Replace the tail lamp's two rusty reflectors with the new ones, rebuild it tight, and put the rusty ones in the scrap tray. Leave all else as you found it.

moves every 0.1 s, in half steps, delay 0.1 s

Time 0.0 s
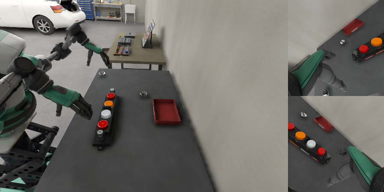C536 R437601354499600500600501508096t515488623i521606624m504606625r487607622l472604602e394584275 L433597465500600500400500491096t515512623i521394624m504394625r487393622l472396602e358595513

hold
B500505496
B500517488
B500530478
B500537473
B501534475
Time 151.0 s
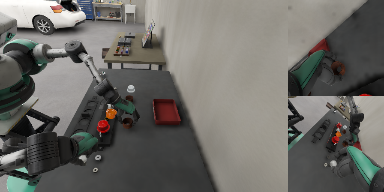C536 R454616317501600500515500599015t515532624i524564625m506560625r490543555l478542550e374583279 L486641381499600500400499499044t515482624i524424625m507423625r490458557l478458551e412575449

L498526500r500499499
hold
hold
hold
hold
Lt501485498i499508499m500507499
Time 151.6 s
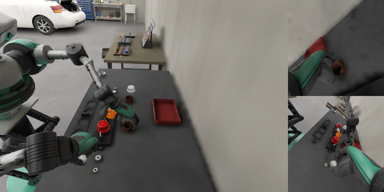C536 R454616317501600500515500599015t515532624i524564625m506560625r490543555l478542550e373583279 L486643381500600500400500498044t515483624i524424625m507423625r490457556l478458550e412577449

Lt501500500i500501500m500501500
Lt500501500i500499500m500499500
Lt500501500i500498500m500498500
L500502500t500501500i500497500m500497500
Lt500502500i500497500m500497500
Lt500504500i500496500m500496500r500500503l500501503
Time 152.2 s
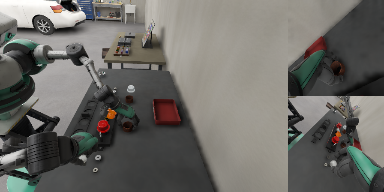C536 R454616317500600500515500599015t515532624i524564625m506560625r490543555l478542550e374583279 L486644381500600500400500498051t515486625i524421625m507420625r490457556l478458550e412577449

Lt500503500m500498500r500501504
Lm499500500r500502507l501502506
Li499500500m500501500l500501503
L500490500r500500503
L500472500r500500502l500500502
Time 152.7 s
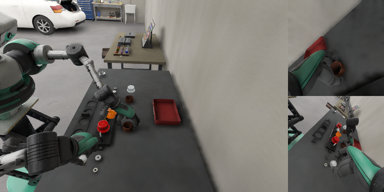C536 R454616317501600500515500599015t515532624i524564625m506560625r490543555l478542550e374583279 L486644381500600500400500499055t515489625i524418625m506418625r490459563l478460556e412577449

L500446500r500500502
L500420500e494462506
L490410504r500500502l500500502e491452514
L469412511r500501501e491444526
L455434516l501500501
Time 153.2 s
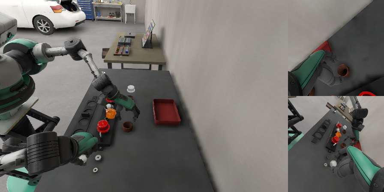C536 R454616317501600500515499599015t515532624i524564625m506560625r490543555l478542550e373582279 L484625382500600500400500498055t515489625i523418625m507418625r490459566l478460559e410567452

L449464518
L461488514
L480498507
Ll500501501
hold
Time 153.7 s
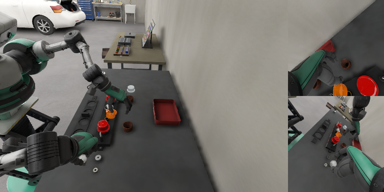C536 R454616317500600500515500599015t515532624i524564625m506560625r490543555l478542550e373583279 L476621384500600500400500499055t515489625i523418625m507418625r490460566l479461559e409563459

hold
hold
Lt500502501i499496501m499505499
Lt500509501i497488501m498518489
Lt500517500i494481500m499531472
Lt500520498i493481498m500532460
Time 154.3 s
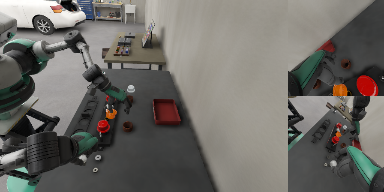C536 R454616317501600500515500599015t515532624i524564625m506560625r490543555l478542550e373583279 L476621384500600500400500499061t515498626i520406627m503438613r490460566l479461560e409563459

Rt503520493i498484495 Lm503519463
Lm502505480
Lt500503499m500502492
Lm500500496
Lt500497501i499502501
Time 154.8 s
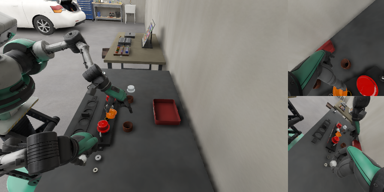C536 R454616317501600500515500599015t515532624i525564626m506560625r490543555l478542550e373583279 L476621384500600500400500499071t515512623i516395624m506457577r490460566l479461560e409563459

L496500500508502502500t500490502i499512502
L490502500522506505500t500485501i500518501
L482502497532510507500t500487500
L474504497534512508500t500491500i500503500
L466506498534512508500t500497500i500501500
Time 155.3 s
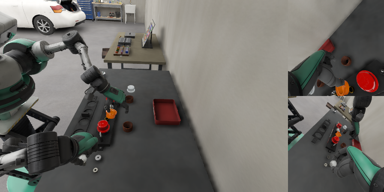C536 R454616317501600500515500599015t515532624i525564626m506560625r490543555l478542550e373583279 L473621385496598518400495504047t515496624i515412625m506456574r490460566l479461560e409562452

L460510502534512508500t500498500
L460514506534510508500
L463524510534510508500e499510474
Rt504520493i496484494m500495498 L473530513534512508500e505524474
L485532513534512510500e507538476
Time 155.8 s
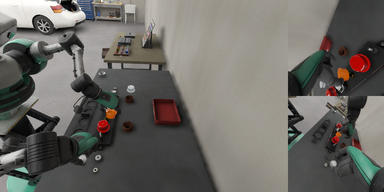C536 R454616317501600500515500599015t515532624i525564626m506560625r490543555l478542550e373583279 L463626387493588546402486511045t515494624i515413625m506456574r490460566l479461560e409563445

L495526512530510507500e505534474
L498518508522506505500e503528480
L498512506512504503500
hold
hold
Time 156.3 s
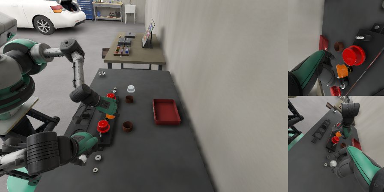C536 R454616317501600500515500599015t516532624i524564626m506560625r490543555l478542550e373583279 L463630390492579560403480514045t515494624i515413625m506456574r490460566l479461560e410569441

hold
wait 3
L498510508502500500500e503514512
L497522516e509528518
L495530522502500500500e511536527
L497530524e509532526
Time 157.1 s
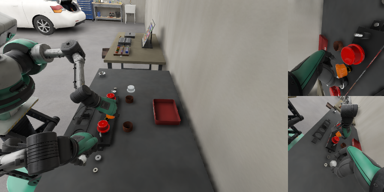C536 R454616317501600500515500599015t516532624i524564626m506560625r490543555l478542550e374583279 L462633392492579561403480514045t515494624i515413625m506456574r490460566l479461560e411574444

L495528522502500498500e505524524
L495526520e503516520
L497516512
hold
hold
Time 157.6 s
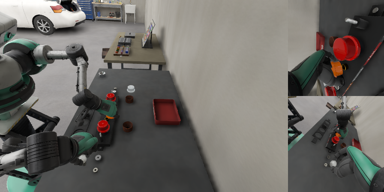C536 R454616317500600500515500599015t516532624i524564626m506560625r490543555l478542550e373583279 L462639397493578562403481514045t515494624i515413625m506456574r490460566l479461560e412577448

Lt500495500i500507500
Lt500490500i500512500
Lt500489500i500513500
Lt500490500i500511500
Lt500491500i500505500
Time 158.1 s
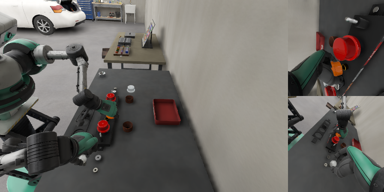C536 R454616317501600500515500599015t516532624i524564626m506560625r490543555l478542550e373583279 L462639397493578562403481513030t515485625i515424625m506456574r490460566l479461560e412577448

Lt500497499i500505499m500500499l500500499
Lt501491499i501511498m500500497r500500497l501500498
Lt501486497i502517496l501500497
Li502516497m500500497r500500497
Lt501481497i502518497m500500497r500500497l501500497
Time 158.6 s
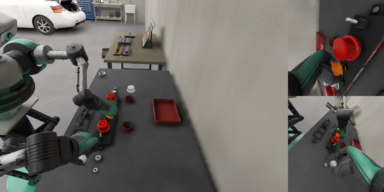C536 R454616317501600500515500599015t516532624i524564626m506560625r490543555l478542550e373583279 L462639396493578562403481513028t515484624i515426625m506456572r490460563l479461558e412577448

L500494500m500500497r500500497
L500486500m500500497r500500497l500500497
L504470498i502518496m500500497r500500497
L508454498
Rt502520493m500496499 L512446501m500500497r500499498l500499498
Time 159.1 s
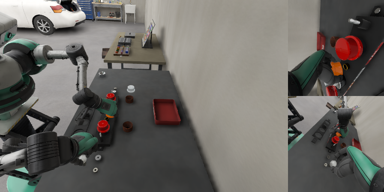C536 R454616317501600500515500599015t516532624i524564626m506560625r490543555l478542550e373583279 L462635396493578562403481513028t515484624i515427626m506456567r490461559l479461554e412575448

L514450503
L512466503m500500497
Lm500499498r499499499l500499499
L500496500
hold
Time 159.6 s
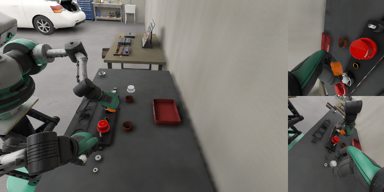C536 R454616317500600500515500599015t515532624i524564626m506560625r490543555l478542550e373583279 L465626397493578562403480514028t515484624i515427626m506455563r490459557l478459552e411573448

Lr500499499l500499499
hold
hold
Lr500498499
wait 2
L510498508492500500500
L521496517484498499500
L535494532474496499500
L544494540464496498500
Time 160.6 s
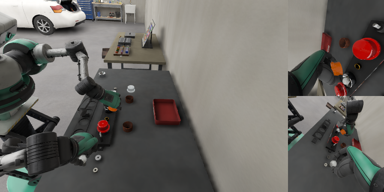C536 R454616317501600500515499599015t515532624i524564626m506560625r490543555l478542550e373583279 L468626398493583556403482514028t515484624i515427626m506455563r490457556l478459551e412573454

L554494547460496498500e496506580
L558494549460496498500
L560496549460496498500
L560500549460494498500
L560502551460494498500
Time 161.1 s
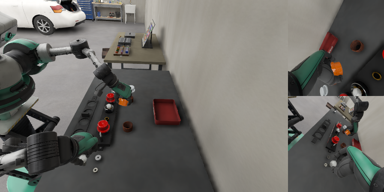C536 R454616317501600500515499599015t515532624i524564626m506560625r490543555l478542550e373583279 L480625408493596528402488516028t515484624i515427626m506455563r490457556l478459551e411575468

L560504551460496498500
L558510551460496498500
L552518546460496498500
L540538536460494498500
L525554525460494496500e484546537
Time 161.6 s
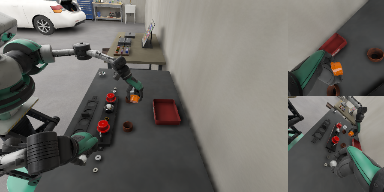C536 R454616317501600500515499599015t515532624i524564626m506560625r490543555l478542550e373583279 L496629420493599490401495515028t515484624i515427626m506455563r490457556l478459551e408586482

L509558514460494496500e480546539
L502548508462496498500
L498534504472498499500
L498522502484498499500
L500514500
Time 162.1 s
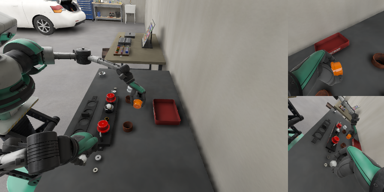C536 R454616317501600500515500599015t515532624i524564626m506560625r490543555l478542550e373583279 L498640422496592461401500512028t515484624i515427626m506455563r490457556l478459551e404596489

L500512498t501486498i501514497
L498506498t500495499i500505499
L498504500t500501500i500499500
Lt500501500i501499500
Lt500502500i501498500
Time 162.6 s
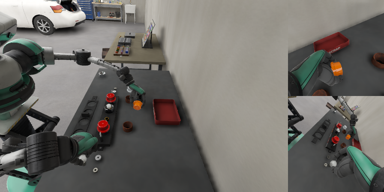C536 R454616317501600500515500599015t515532624i524564626m506560625r490543555l478542550e373583279 L498642422496592460401501511030t515486624i515425625m506455563r490457556l478459551e404597488

Lt500502500i500498500
Lt500505500i500493500m500500502r500501501l500501501
Lt500507500i500491500m500501505r500501502
Lt500504500m500502507r500502506l500501504
Lm500501507r500501504
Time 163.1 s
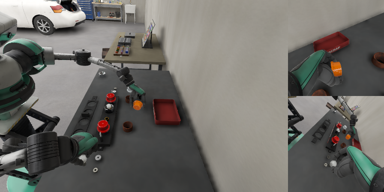C536 R454616317501600500515500599015t515532624i524564626m506560625r490543555l478542550e373583279 L498642422496592460401500511040t515492624i515417626m506456566r490458557l478459552e404597488

L500498500502500498500m500500506r500503504l501501506
L498496498516500497500r500501505
L496492496530500495500l501501504
L496492492540502496500m500500501r500499503
L498496492542502496500r500500502
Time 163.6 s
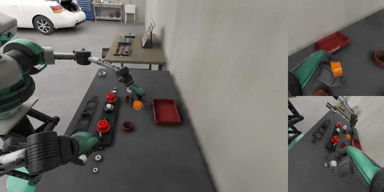C536 R454616317501600500515500599015t515532624i524564626m506560625r490543555l478542550e373583279 L498642422498596473401501511041t515492624i515415625m506456573r490460565l479461559e405593486

L500498492542500494500r500500501
L500498492542500494500e518470461
L498498492542500494500
L498498492542500494500
L498498492542502494500
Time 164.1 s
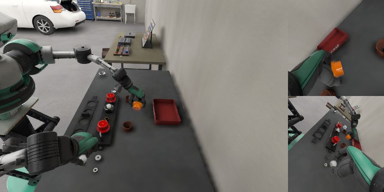C536 R454616317500600500515500599015t515532624i524564626m506560625r490543555l478542550e374583279 L498642421502600509401501512041t515492624i515415625m506456574r490460566l479461559e410587476

Rt503519494i497483494 L498500492542502496500
L498502492542500496500
L498502492540500494500
L498502492540502494500
L498502494542502494500e505494440
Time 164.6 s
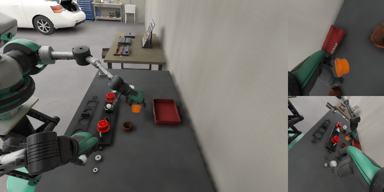C536 R454616317501600500515500599015t515532624i523564626m506560625r490543555l478542550e374583279 L498642420506591541401501513041t515492624i515415625m506456574r490460566l479461559e412585465

L498504494542500494500
L498504494542500494500
L498506492542500496500
L498504494538502496500
L498502496524502497500
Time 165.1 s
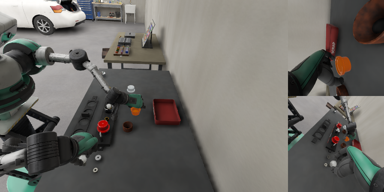C536 R454616317500600500515500599015t515532624i523564626m506560625r490543555l478542550e373583279 L498642420510567573401500514041t515492624i515415625m506456574r490460566l479461559e412587446

hold
L500500502502500498500
L500500500
hold
hold
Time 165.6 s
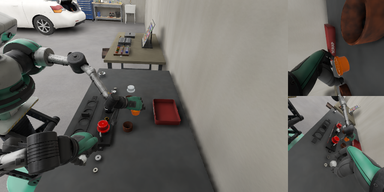C536 R454616317501600500515500599015t515532624i523564626m506560625r490543555l478542550e373583279 L498642420511561578401500514041t515492624i515415625m506456574r490460566l479461559e412588445

hold
hold
L492498498494496502500t500503500i500497500
L486498493488494501500i500496500e501506514
L489500487486492501500e500512508
L493506484486492501500e498518496
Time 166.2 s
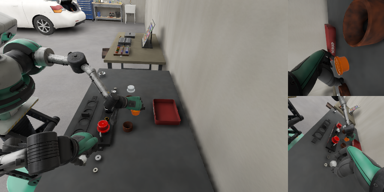C536 R454616317501600500515499599015t515532624i523564626m506560625r490543555l478542550e373583279 L496642419509566575401500512045t515494624i515412626m506456574r490460566l479461559e412589446

L497510478488494501500e497518484
L499510478490494502500e495516480
L497510478e495516478
L497508478496500500500e497514480
Le498510490
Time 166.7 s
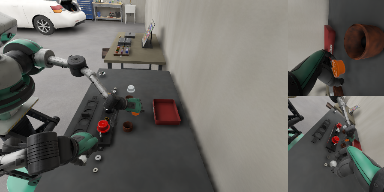C536 R454616317500600500515500599015t515532624i523564626m506560625r490543555l478542550e374583279 L495645413505572570400500507046t515495624i515411626m506456574r490460566l479461559e411593442

hold
L500500500
L500500500
Lt500494500i500505500
Lt500489500i500511500
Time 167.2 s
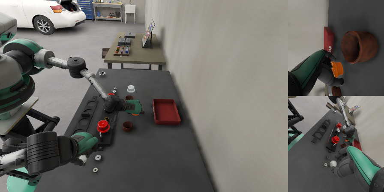C536 R454616317500600500515500599015t515532624i523564626m506560625r490543555l478542550e373583279 L495646412505572569400500507045t515494624i515412626m506456574r490460566l479461559e411593441

Lt500488500i500511500
Lt500489500i500511500
Lt500491500i500505500
Lt500501500
Lt501495499i501509499m500500498r500500498l500500499
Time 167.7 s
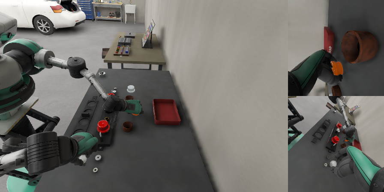C536 R454616317501600500515500599015t515532624i523564626m506560625r490543555l478542550e373583279 L495645412505572569400500507028t514483625i515422626m506456574r490460566l479461559e411593441

Lt502488498i502516497m500500497r500500497l501500497
Lt502484497i502516497m500500497
Rt502519493 Lt501481496i501518496m500500497r500500497l501499497
L500492502m500500497r500500497l501500497
L500480504m500500497e504500508
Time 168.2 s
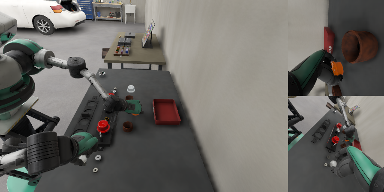C536 R454616317501600500515500599015t515532624i523564626m506560625r490543555l478542550e373583279 L495645412505572569400500508027t515483624i515425625m506456569r490460562l479460555e411593441

L500466506t501482497m500500497r500500497l500500498e503496512
L500462508e505490514
L500466506m500500497r500499497l500499498
L500484504
Lt500482497m500500497
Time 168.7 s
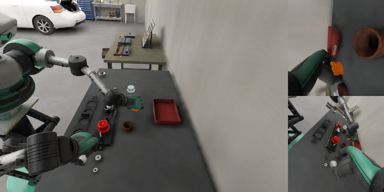C536 R454616317501600500515500599015t515532624i523564626m506560625r490543555l478542550e374583279 L495638413505572569400500508027t515483624i514425625m506456565r491460558l479460552e412591444

Li503518497m500499498r499499499l500499499
hold
hold
Li502518496r500499499l500499499
hold
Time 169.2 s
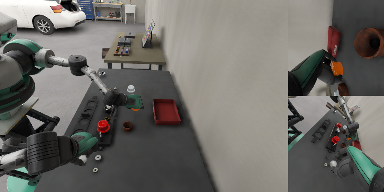C536 R454616317501600500515500599015t515532624i523564626m506560625r490543555l478542550e374583279 L496638413505572569400500507028t514483624i515425626m506455563r490458556l478458551e412591444

hold
L500496502486500501500
L500494506472500503500
L501490512464500504500
L501492514462500504500
L501490512462502504500
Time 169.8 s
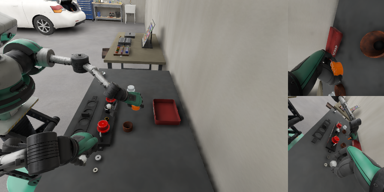C536 R454616317501600500515499599015t515532624i523564626m506560625r490543555l478542550e373583279 L496637414504586551400500508028t514483624i515425626m506455563r490458556l478458551e412591455

L501490512462502504500
L503488514462500504500
L503490518464500504500
L503492520464502502500
L505494520462502502500t502481496r500499499e487510555
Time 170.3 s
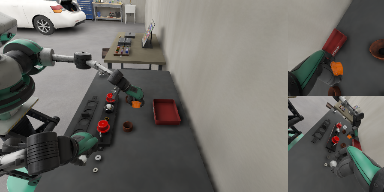C536 R454616317501600500515499599015t515532624i523564626m506560625r490543555l478542550e373583279 L496635417502598521400500509028t514483624i515425626m506455563r490458556l478458551e411594469

L505498522462500504500
L505500522462500504500
L503506520464502504500t502482497
L503508518464502504500
L501510514462500504500
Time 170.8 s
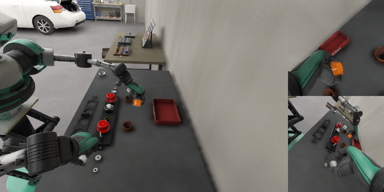C536 R454616317501600500515499599015t515532624i523564626m506560625r490543555l478542550e373583279 L498636421498599489401500511028t515483624i515425626m506455563r490457555l478458551e407598481

L501510512462500504500
L502510508462500502500
L502508506462502502500
L500510506462502504500
L500508506466500504500
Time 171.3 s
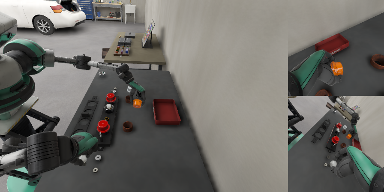C536 R454616317501600500515500599015t515532624i523564626m506560625r490543555l478542550e373583279 L498638422495590457401500512028t515483624i515425626m506455563r490457555l478458551e402606487

L500512506478500501500
L500512502
L498516498498500500500
L498514498e500498502
hold
